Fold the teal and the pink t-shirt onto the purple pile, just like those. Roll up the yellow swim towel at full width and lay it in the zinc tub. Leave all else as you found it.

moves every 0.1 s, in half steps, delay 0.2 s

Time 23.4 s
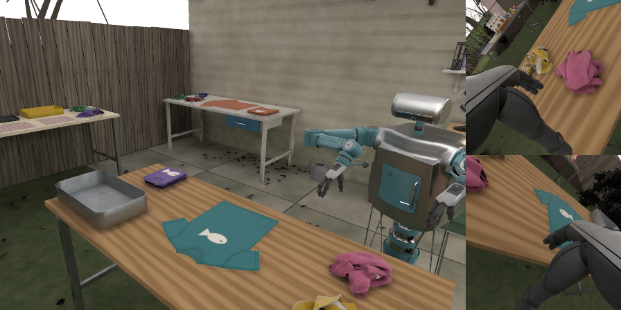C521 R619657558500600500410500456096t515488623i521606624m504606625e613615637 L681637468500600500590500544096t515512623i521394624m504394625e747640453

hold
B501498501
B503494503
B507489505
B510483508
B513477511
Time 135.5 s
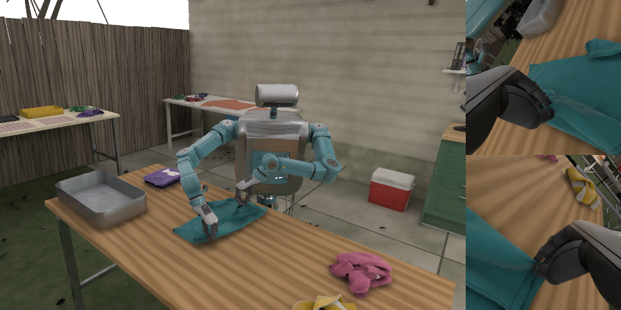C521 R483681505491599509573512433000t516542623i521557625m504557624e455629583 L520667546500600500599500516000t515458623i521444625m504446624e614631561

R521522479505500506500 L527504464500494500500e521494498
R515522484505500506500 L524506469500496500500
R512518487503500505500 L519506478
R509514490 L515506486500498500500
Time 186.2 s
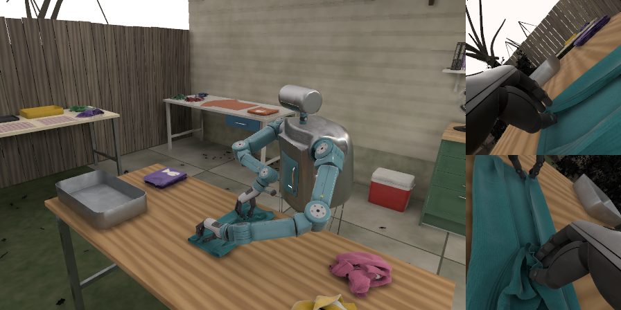C521 R522688557500600500401500484018t515530624i521564625m504564625e517634628 L477687511454583531569555453014t515468624i521439625m504439625e583648490

R497486503500494500500t500496500i500502500m500502500e495502511 L515482490493494489500t500502500i500498500m500498500
R491470508500486500500t500495500i500505500m500505500 L528468483489488482500t500505500i500495500m500495500
R486456512500480500500t500499500i500502500 L538454478488484478500t500502500i500498500m500498500
R481448515500474500500t500499500i500503500m500503500 L542450477487480475500t500505500i500496500m500496500
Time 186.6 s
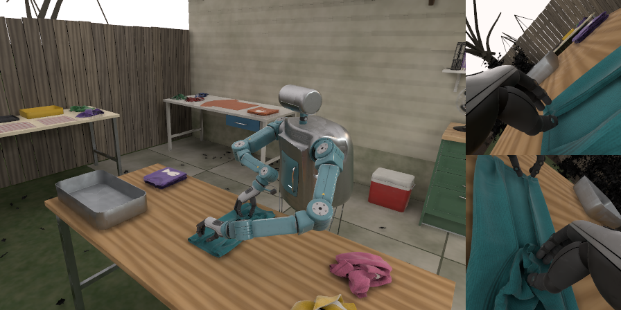C521 R521686557500600500402500481030t515523624i521568625m504568625e516633630 L480684509459587526574548453022t515471624i521435625m504435625e587640485

R478450518500472500500t500499500i500502500m500502500 L541454481489476474500t500502500i500498500m500498500
R475456522500470500500 L538458486492474477500t500504500i500496500m500496500e521436477
R472464525500468500500i500501500m500501500 L534466491494474477500t500502500i500498500m500498500
R468468532500466500500i500501500 L533470493494472479500t500503500i500497500m500497500
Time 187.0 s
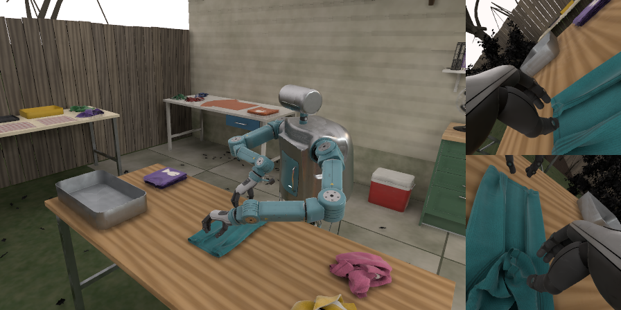C521 R517675561500600500408500460035t515522624i521572626m504572625e509627639 L490674503474596510589528464030t515476624i521430625m504430625e593625478

R464470537500464500500 L532472497496470480500
R465474540500466500500 L529476500497472482500t500502500
R468478536500468500500e483476570 L523482501498474487500
R475486528500476500500 L516488501498480491500
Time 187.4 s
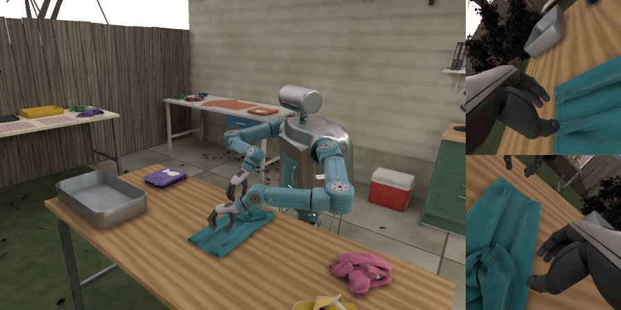C521 R510669568500600500420500440036t515521624i521573626m504573626e504622654 L496669502485599503597515480035t515478624i521428625m504428625e597619476

R484492520500484500500 L512492501500486494500
R493496510501492498500 L506496502501492496500
hold
R498500499500500500500
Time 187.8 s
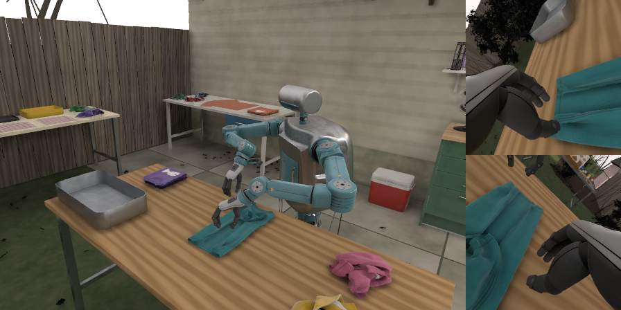C521 R506666573499600500430499428036t515521624i521573626m504573626e503620662 L500666503491600501599509493036t515479624i521427626m504427625e597618476

hold
hold
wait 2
B500498506
B500493518
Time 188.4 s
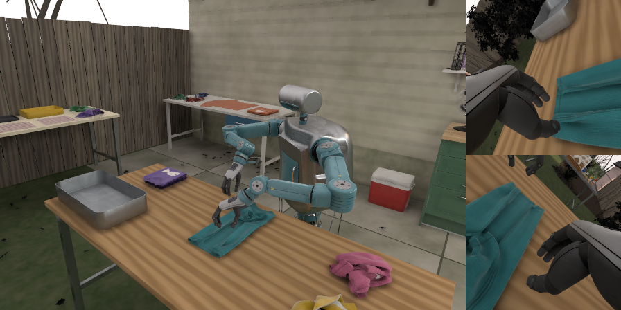C521 R506666573500600500431500428036t515521624i521573626m504573626e503620662 L500666503491600501599509494036t515479624i521427626m504427625e597619476

B500487532
B500482544
L500500500 B500478554
B501475562
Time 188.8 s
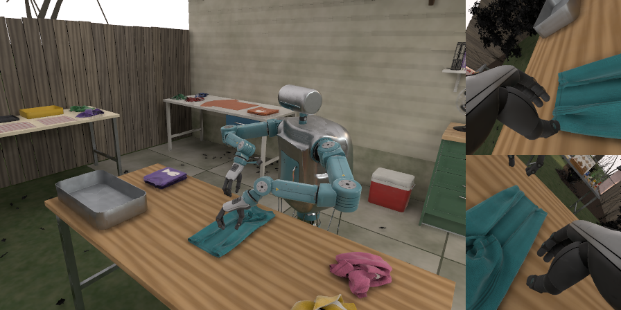C521 R508666570500600500436500423036t515521624i521573626m504573626e497620657 L507666499491600500600509500036t515479624i521427626m504427625e608619480

B501473568
R500500500 B501471572
B502471575
B502471574
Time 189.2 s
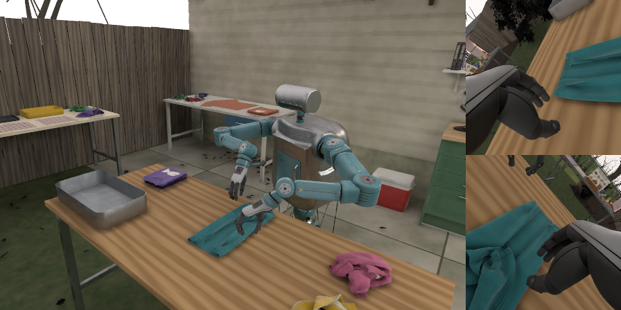C521 R515666561500600500452500412036t515521624i521573626m504573626e487620644 L528666491491600499598509520036t515479624i521427626m504427625e632619493

B501472571
B501474565
B501477557
B500481548
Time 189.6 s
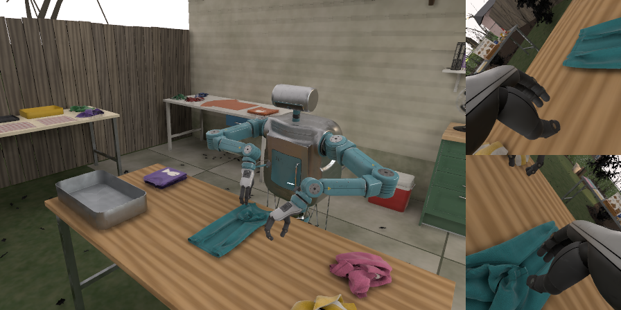C521 R525666552500600500473500404036t515521624i521573626m504573626e479620627 L553666487491600497591509541036t515479624i521427626m504427625e653619512

B500486537
B500490525
B500495512
hold
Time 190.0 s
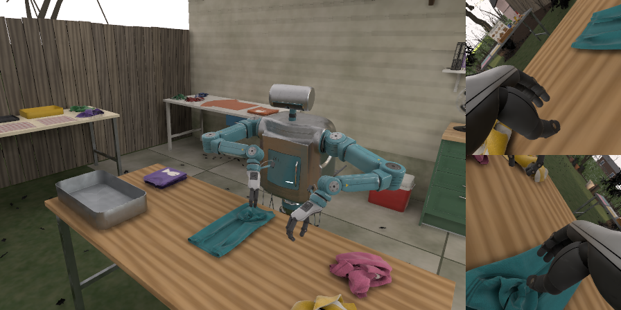C521 R532666548500600500487500401036t515521624i521573626m504573626e477620618 L569666487492600495584509554036t515479624i521427626m504427625e663619524

hold
hold
hold
R488500499500502500500 L485500500
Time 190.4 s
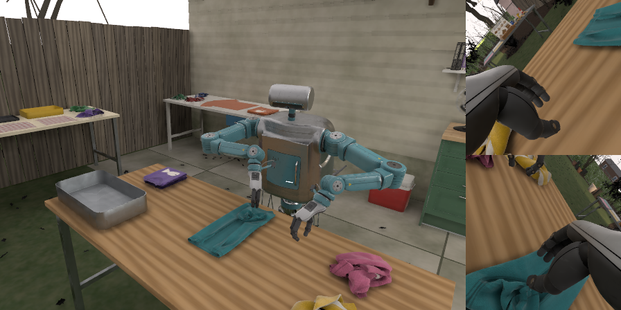C521 R532666548500600500487500401036t515521624i521573626m504573626e477620617 L570666487492600495584509554036t515479624i521427626m504427625e663619524

R475500495i500499500m500499500 L470500502t500499500i500501500m500501500
R455502491500506500500 L448500501
R441502487500508500500 L433502501
R430502481500508500500t501505499i500497499m500498499 L420504501i500501500m500501500
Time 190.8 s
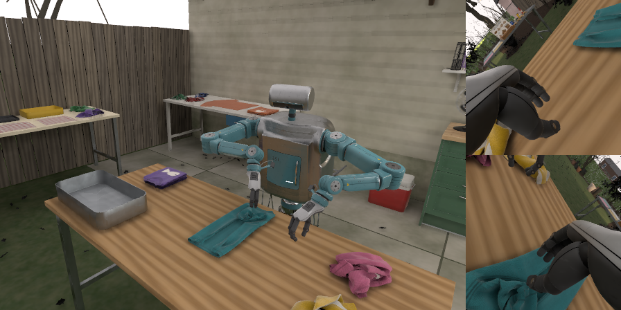C521 R529666547500600500486500401036t515521624i521572626m504572626e475620620 L566666487492600495584509554036t515478624i521428625m504428625e658620522

R427502478500508500500t500502500i500498500m500499500 L415504504501500498500
R425504478500508500500t500503500i500498500m500499500 L413506504501502498500t501496500i500503500m500501500
R426506476500508500500t500500501m500499500e489494517 L416508502t500498500i500502500m500502500
R429508473500508500500t500502500i500498500e493494510 L418508503501500498500t500497500i500503500
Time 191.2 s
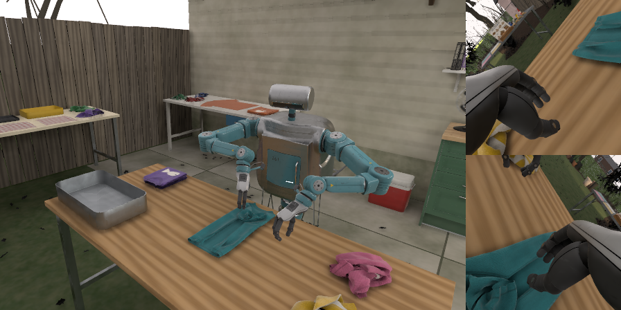C521 R514666543500600500480500402031t515524624i521570625m504571625e471620624 L549667488493600496584508554034t515478624i521429625m504429625e642624517

R429508471500508500500t501506499i500496499m500497499 L420510503t500499500i500501500
R432510469500508500500t500501500i500499500m500499500 L420512503t500500501
R432508467499508502500t500498500i500501500 L422510502500500500500t500501500i500499500
R437510465499508502500 L426510503501500498500e421496508
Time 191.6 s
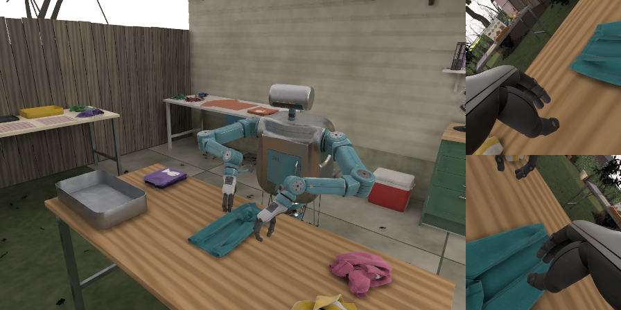C521 R499668537500600501474501403026t516527624i521567625m504569625e471619626 L531669489495600497584506554029t515475624i521432625m504431625e624626517

R437512460498508499500t500499500i500501500 L425514505t500500499
R433516453498506499500 L421518506501500498500t500499500
R430522448500506500500 L419524505501500496500
R430532446499508502500 L421528506503500497500i500501500
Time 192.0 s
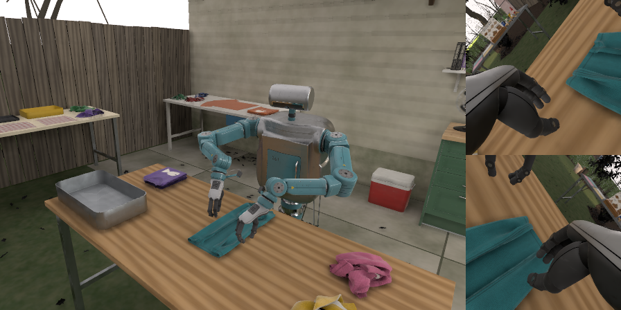C521 R485671529501600500469500405029t515525624i521569625m504569625e473621622 L515672490496600498584505554030t515475624i521431625m504431625e607626520

R432540447499508502500t500499500i500501500 L425534507503500497500
R443544452t500504500i500498500m500499500 L434540505501500496500m500501500
R456548460498504501500t500500501i500499500 L448544501
R474552476t500503500i500498500 L469546499500500500500
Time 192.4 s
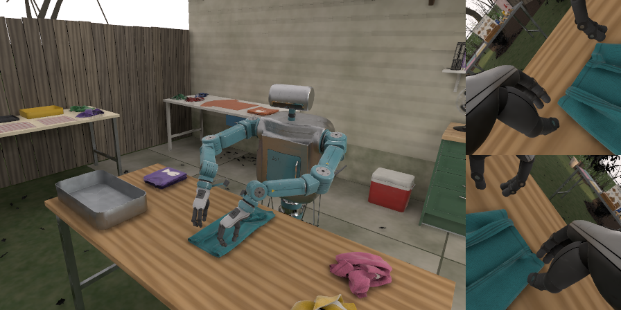C521 R470678518501600501464501407029t515525624i521569625m504569625e483624612 L499678491499600500584501554029t515475624i521432625m504431625e586626530

R489550488t500499500i500501500 L486548498
R497542495t500499500 L497542497
R499532498i500501500 L500534500
R501518498 L500520500e475496528
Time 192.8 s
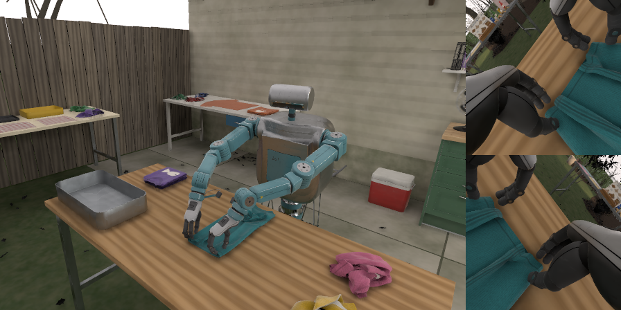C521 R466688514500600500463500407026t515527624i521568625m504568625e492628605 L493688491500600501585500553028t515475624i521432625m504432625e574627540

L500508500e482494520
Rt500499500 Le494500507
hold
hold
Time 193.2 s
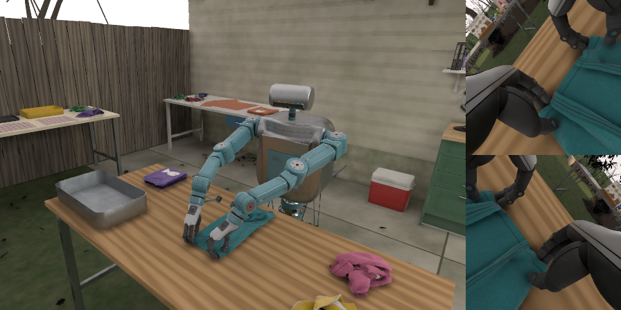C521 R465690514500600499463499407027t515526624i521569625m504568625e494628604 L493690491500600500585500553028t515474624i521432625m504432625e571626544

Rt501501500 Lt501498500i500502500
R500506500t501505499i500497500m500499500 Lt501494499i500505499m500502500
Rt501510498i500494499m500497499 L501506498t501489498i499507498m500504499
Rt501512497i500493498m500496499 Lt501488497i499507498m500504499
Lm500503499
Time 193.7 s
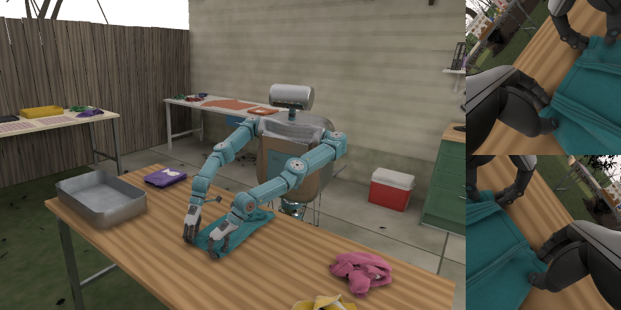C521 R465690514500600500463500407025t515528624i521567625m504568625e494628604 L493690491500600500585500553024t515472624i521435625m504433625e571626544

R500504500t501506499i500497500m500497500 Li500503500m500502500
Ri500498500 Lt500497500m500502500
Rt500503500i500498500 Lt500497500i500502500e512506487
Rt500503500i500497500m500498500 Li500503500m500502500
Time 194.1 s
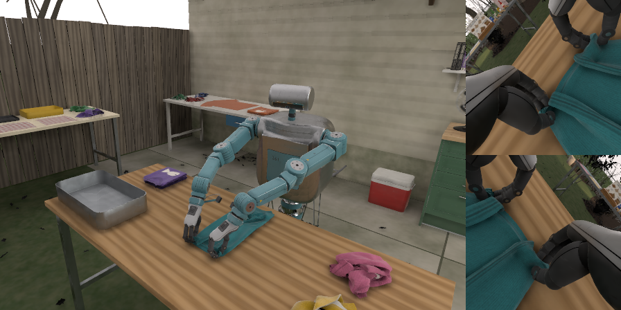C521 R465691514500600500463500407010t516537622i521562624m504564624e494628604 L493691491500600500585500553010t516463622i520440624m504436624e571627544

Rt500501500i500499500 L502504499t500499500i500501500
R499504502t500499500 Lt500501501
Rt500500501m500499500
Rt500501500i500499500m500499500 Lt500502501
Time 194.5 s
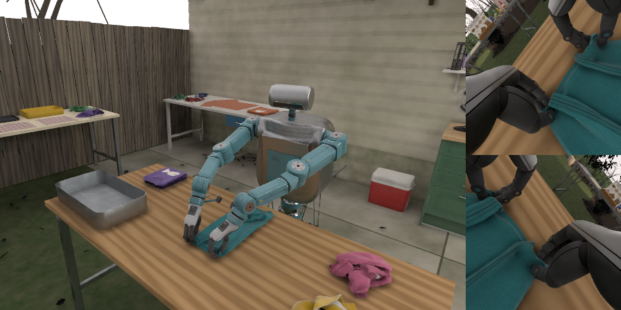C521 R465691514500600499463499407008t516538622i521560624m504562624e493628605 L493691491500600500585500553008t516462622i521441624m504438625e573628541

R501502502t500502500i500498500m500498500 L502504501
Rt500505498i500496499m500497499 L504504501t500498500i500502500m500502500
R501504502i500496499 Lt500495498i500505499m500503499
Rt500505499i500496499 Lt500495498m500503499
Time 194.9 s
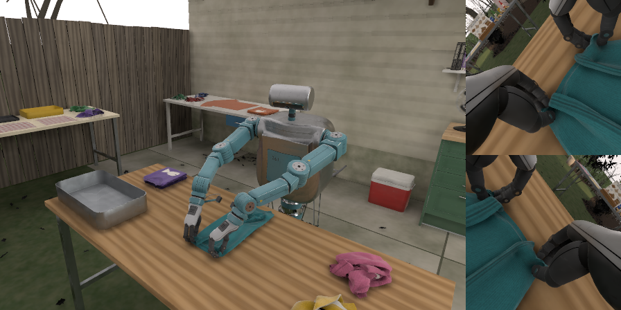C521 R466691514500600499463499407005t516539622i521559624m504560624e492629606 L493691491499600500584500553007t516462623i521441624m504438625e575628540

Lt500495498m500503499
Rm500498500 Li500504499
R499502502i499496499
Rt500505499m500497500 L502502501
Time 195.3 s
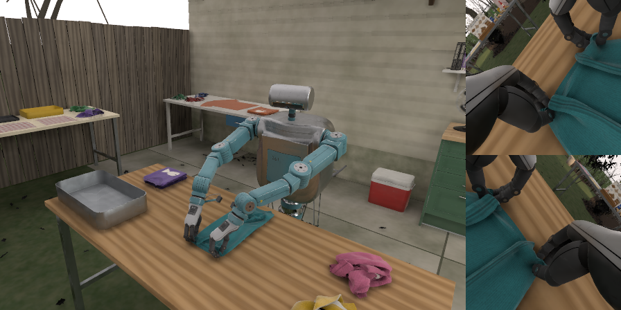C521 R466691514500600499463499407004t516541622i521559624m504560624e492629606 L494691491500600500585500553004t516460622i521443624m504441624e575628540

Ri500495499
R501504502t500505498i500495499m500497499 L504502501
Rt500506498i500494499m500497499
hold
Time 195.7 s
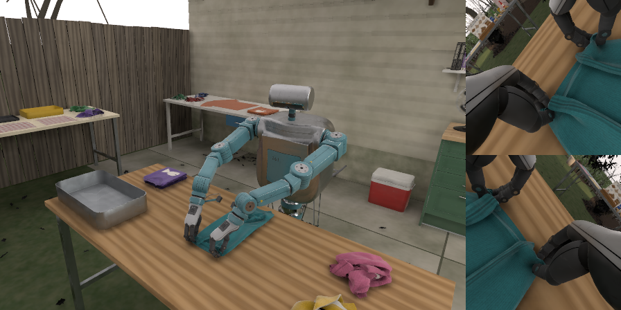C521 R466691515500600499463499407003t516541623i521558625m504559625e491629606 L494691492500600500585500553004t516460622i521443624m504441624e577629538

hold
R499504502m500497499
R501504504t500507498 L502502501
hold
Ri500494498
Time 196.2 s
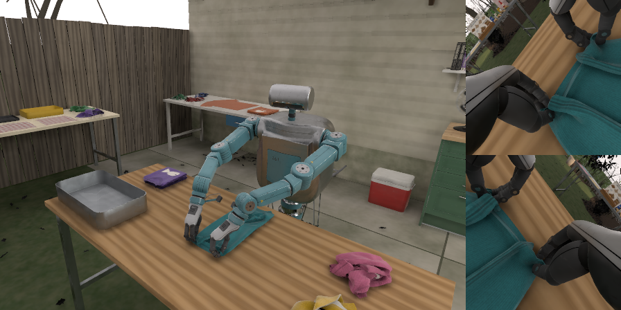C521 R466690515500600499463499407002t516541623i521558625m504558625e490629607 L494691492500600500584500554004t516460622i521443624m504441624e577629538

Rm501497499
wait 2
R499494502 L500492500
R501480502500500500500e480486511 L502480501498500501500
R505462506498498501500e464478523 L503462503497502503500m500502500
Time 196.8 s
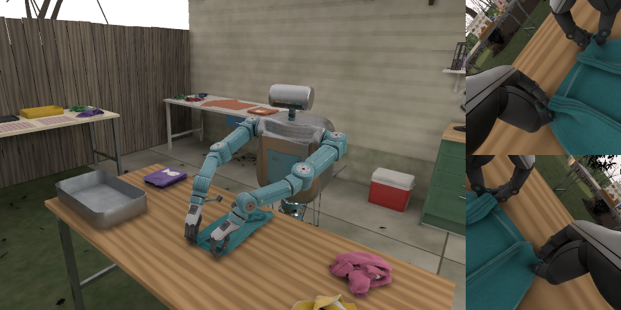C521 R466690515500600499463499407001t516541623i522558625m505558625e490629607 L494691492500600500584500554004t516460622i521443624m504441624e578629537

R508450509495498503500 L506448508496502505500i500504499
R511442514493498502500 L511440514496502505500
R512440516493498502500m500497499 L514440517498502506500t501495499
R514438517493498502500 L513440519498502508500m500502499
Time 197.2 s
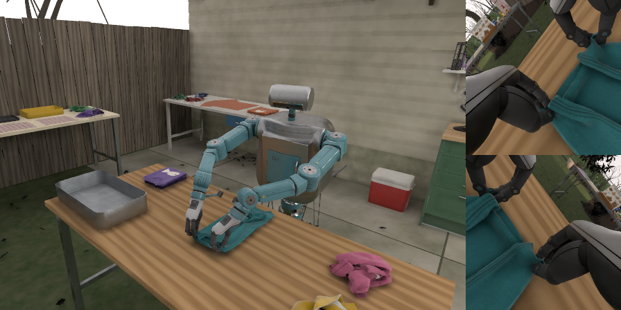C521 R467681517498600496464496407001t516541623i522558625m505557624e481624613 L496680493497600497585504553002t516460622i521444624m504442624e587626529

R517440520493498502500 L517442522496502507500
R522442525496498501500i499493498 L522442525496502505500i500505498
R524446532496498501500 L524444530499502504500t500495499
R527448535496498501500t500507498e472476538 L527448535499502504500
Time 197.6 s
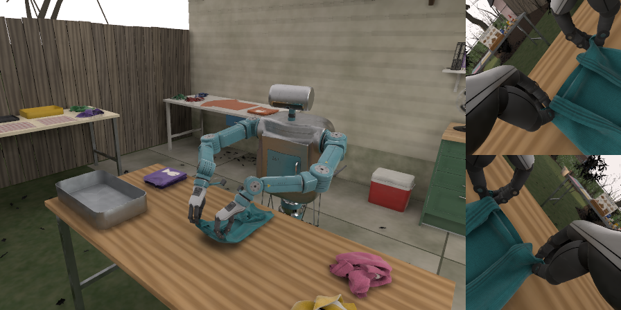C521 R470669520497600492465491407001t516541623i522558625m505556625e474620621 L498670497492600495585509551002t516459622i521444625m504442624e596623523

R530452538496500501500e475474536 L528452538498502506500
R532456539495500503500 L530456538496502505500t501494498m500502500
R532462539495500503500t500508497m500497499 L532462539496500505500
R534466541493498502500 L534464541496500505500
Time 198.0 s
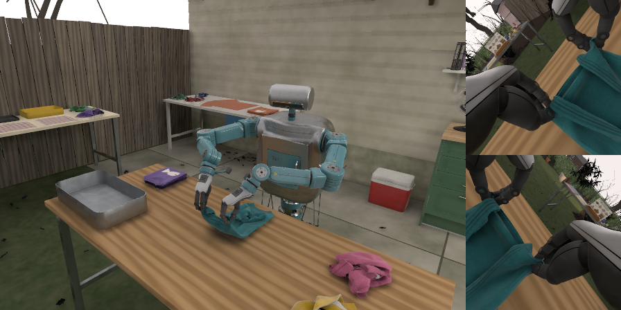C521 R476658527495599488466487407001t516541623i521557625m505556625e469615628 L504658504488599493585514550001t516459623i522444624m504443624e605620519

R537468544494500500500 L537468544498500506500i499505498
R536474542496500501500 L536474542499500504500
R531480536496500501500 L531482536499500504500
R524488526 L521488527
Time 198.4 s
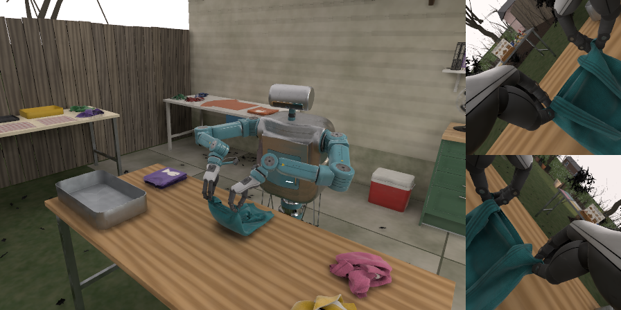C521 R485650537494598482467481408001t516541623i521557625m505556625e465614635 L512650514484598490585519550001t516459623i521444624m504443624e612619517

R515494519498500501500 L515494519499500502500
R508498509 L507496511t501494498
R503500503
R500500500
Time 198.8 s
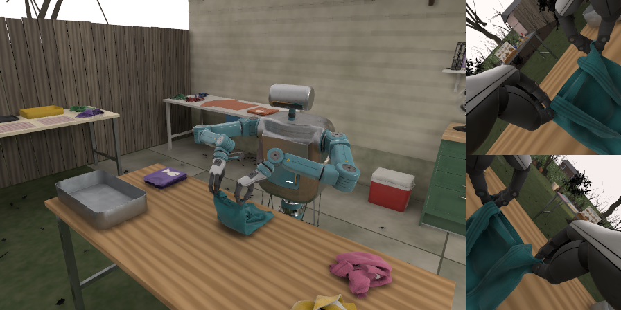C521 R488649541493598480467479408001t516541623i521557625m505556625e464614638 L516649519482598490584521550001t515459623i521444624m504443624e615620517

hold
hold
B496500500
B483501500
B467501500
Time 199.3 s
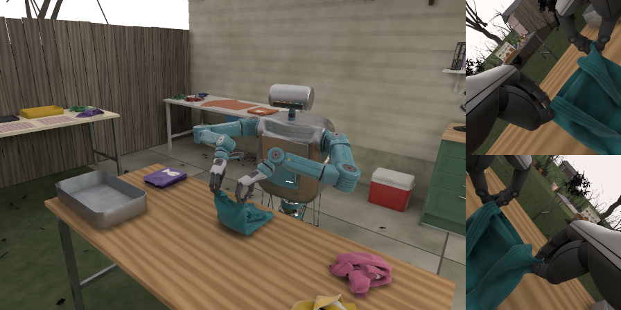C521 R488649542493598480467479408001t516541623i521557625m505556625e464614638 L516649519482598490584521550001t515459623i521444624m504443624e616619517

B457501500
B455500500
B463500500
B479500500
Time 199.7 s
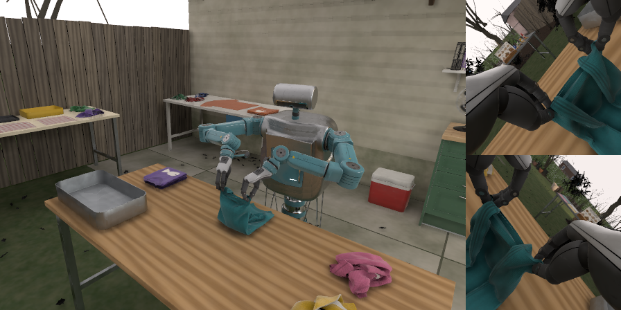C521 R498648553493598480467479408001t516541623i521557625m505556625e475614651 L526648530482598490584521549001t515459623i521444624m504443624e626619530

hold
hold
hold
hold
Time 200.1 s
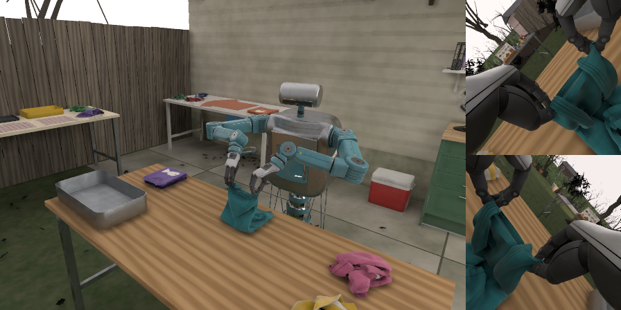C521 R503649559493598480467479408001t516541623i521557625m505556625e478614655 L530649537482598490584521550001t515459623i521444624m504443624e630620534

hold
hold
hold
hold
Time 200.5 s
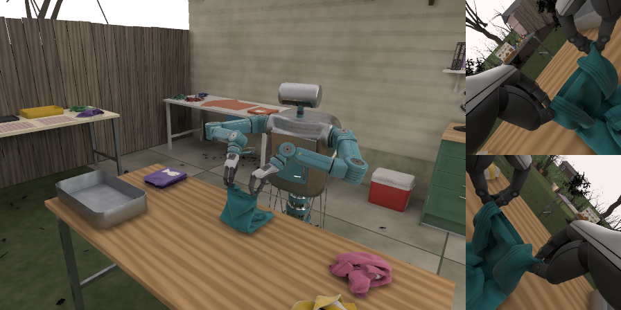C521 R503649559493598480467479408001t516541623i521557625m505556625e478614655 L530649536482598490584521550001t515459623i521444624m504443624e629619534

hold
hold
R506504508 L507504506
R512506516498500501500 L514506515499500502500
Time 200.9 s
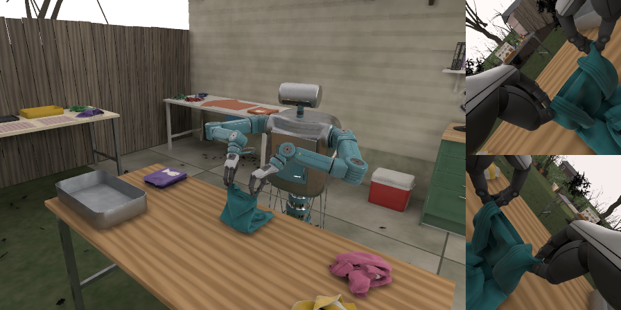C521 R503649559493598480467479408001t516541623i521557625m505556625e478614655 L530649536482598490584521550001t515459623i521444624m504443624e629619534

R522512525 L522512525499500504500
R528518533496500501500 L528518533497500503500
R532524539496500501500 L535526537497500503500
R534528541496500501500 L536528542497500503500
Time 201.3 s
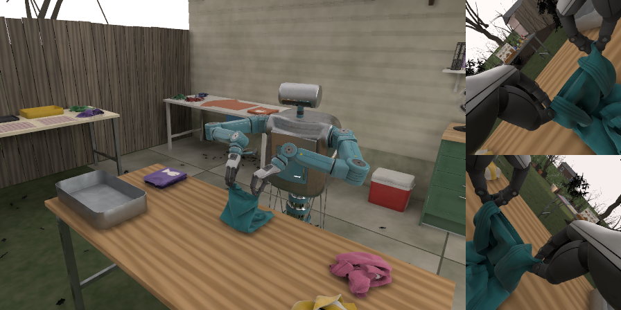C521 R507651564492597478467477408001t516541623i521557625m505556625e477616658 L534651541480597489584523549001t515459623i521444624m504443624e633622534

R534532541495500503500 L534532539498500506500
R532534541495500503500 L533534537498500506500
R530536538496500501500e500522515 L533538537496500505500
R529540536496500501500e500524515 L531540536e521524506
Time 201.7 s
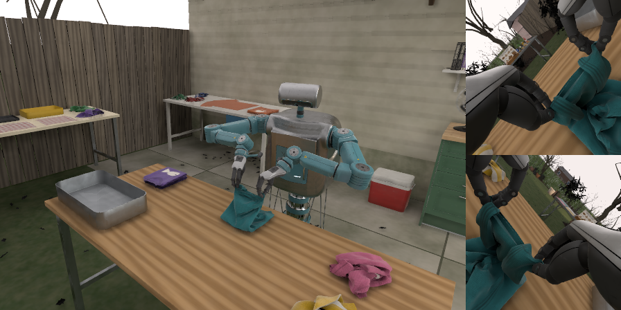C521 R513657571491596475467473409000t516541623i521557625m505556625e477621662 L541657548477596487583527549001t515459623i521444624m504443624e639628534

R527544535495500503500e502530515 L530544532497500503500e523524507
R525548535495500503500 L528546531496500505500
R524550532495500503500 L526550531498502506500
R523552530495500503500 L524552526498500506500
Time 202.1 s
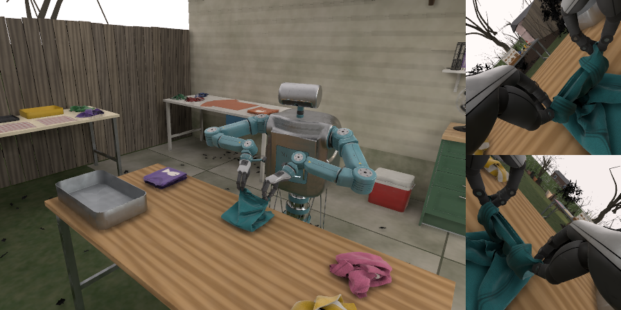C521 R519665579489595471468469410000t516541623i521557625m505556625e477628665 L547665555473595484582531548001t515459623i521444624m504443624e644634536

R520552525496500501500 L520552523497500503500
R517552522496500501500 L518552522497500503500m501502499
R513550519496500501500e508530515 L516550517497500503500
R510544515495500503500e507524512 L513544512499500504500
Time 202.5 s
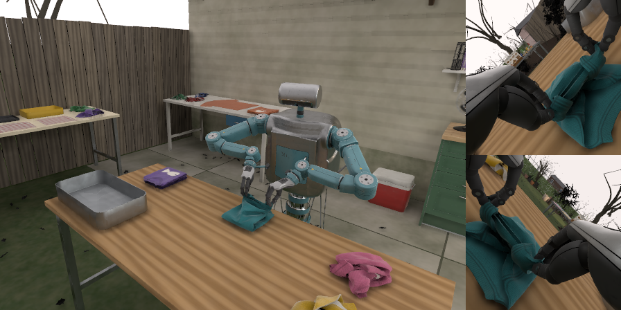C521 R523676584488594468468466412000t516541623i521558625m505556625e480637669 L552676561470594483581535547001t515459623i521444624m504443624e648642540

R507532511 L510534509m500502499
R504522507 L507524506499500502500
R501512502
hold
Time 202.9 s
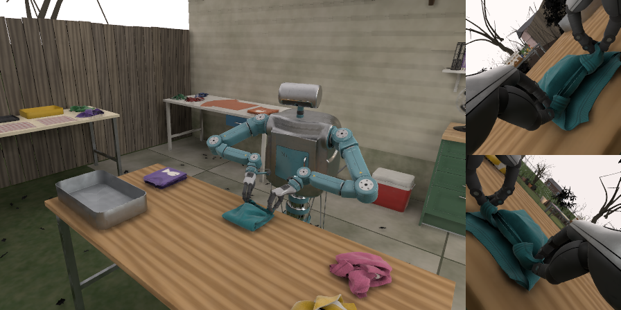C521 R525684587487593465469463413000t516541623i521558625m505556625e481641671 L554684563468593482580537547001t515459623i521444624m505443624e651646542

R500500500
hold
hold
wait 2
L501500498
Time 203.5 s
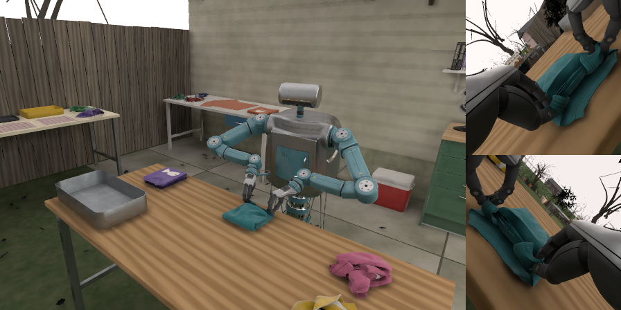C521 R525685587487593465469463413000t516541623i521558625m505556625e481641671 L554685563467593482580537547001t515459623i521444624m504443624e651646543

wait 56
R500502500t500505498i500494498m500498499 L500502500
R500502500502500499500t499497500i500499499m500501500 L500502500501500498500
R500502500505500497500t499493501i500502500m500504500 L500502500502500494500t500497499i500503499m500501500e490492493
R501500498507500498500t499493501i500503500 L500502500504500493500t500504501i500498501m500498501e488490492
R502502499509500497500t499491501i500506500m500506500 L499502502505500491500t500510502i500494501m500494501e489492495
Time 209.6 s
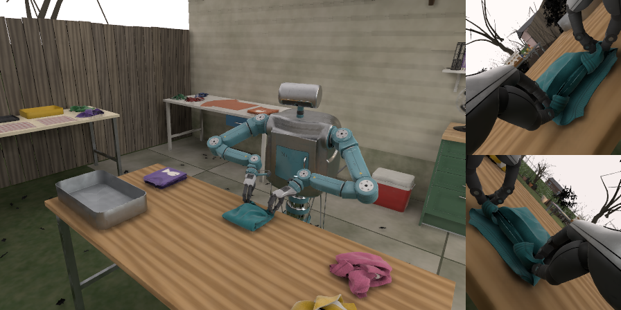C521 R525685588488594467468465412005t516538623i521558625m505558625e481641670 L555685563469593482581536547001t515459623i521444624m504443624e651646542

R502502501509500497500t500495500i500504500m500503500 L499500502505500491500t500508502i500495501m500496501
R502502501512500495500t500494500i500505500m500505500 L499502502505500489500t500510501i500492500m500493500
R503502503514498496500t500497500m500503500 L501504504508500488500t500503500i500498500m500499500
R515502513519496493500t500495500i500505500m500505500 L509502517509502484500t500507500i500494500m500494500
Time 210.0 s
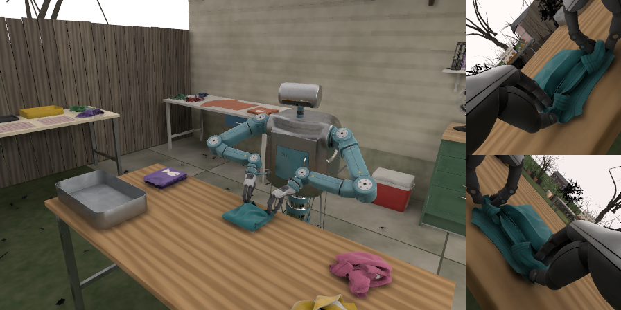C521 R526686588491596474467472410018t515530624i521563625m504563625e481639669 L555686564476596486583528548016t515468625i521438625m504438626e648644541

R526502524523496492500t500497500i500503500 L519502528513504479500t500502500i500498500m500499500
R524498524523496492500t500495500i500505500m500505500 L519498528513506479500t500507500i500493500m500493500
R515488513523496492500t500497500i500503500 L509488517512504481500t500501500i500498500m500498500
R499460496519500493500t500495500i500505500m500505500e494460471 L496460499510498482500t500506500i500494500m500494500
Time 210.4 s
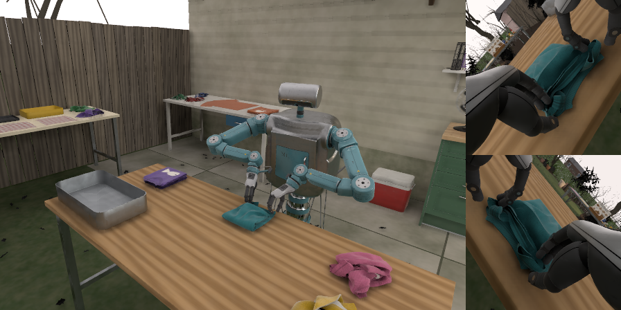C521 R530686592496599488469487406027t515526624i521568625m504568625e481637666 L558686569489599494587513548026t515473624i521433625m504433626e645642540

R487436481514504496500i500503500m500503500e491448468 L484436483508496486500t500502500i500499500m500498500e462452480
R479440473509506497500t501496500i500504500m500503500 L478440475505496491500t500505500i500495500m500495500
R476460470m500502500 L475460472502496494500t500502500i500499500m500499500
R472482467502504499500 L472480467501496498500t500503500i500497500m500497500
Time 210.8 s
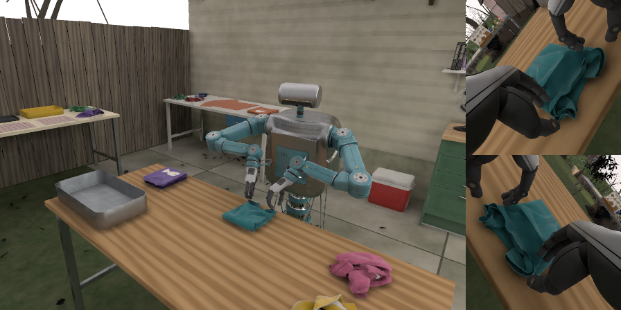C521 R528676590500600499467499406037t515521624i521573625m504573625e479629660 L556676567499600499587501550035t515478624i521429625m504428626e638635537

R469494464t500499500 L469494464
R466500459500502500500 L466500459500498500500t500502500
R463500456499502502500 L463500456500496500500i500499500
R458500452e501490488 L460500451
